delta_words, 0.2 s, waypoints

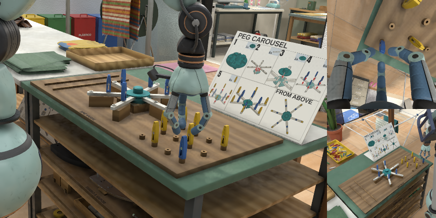R 79 354 912, 1 100 0, 78 -1 63, 31, tips 0 -23 146, 21 12 146, -21 12 146. Base. Camera 1302, 3 32 95, 100 -8 0

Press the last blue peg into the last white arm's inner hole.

R down 22 tipaway 0 close 5t500503500i497498500m503498500 B500500500
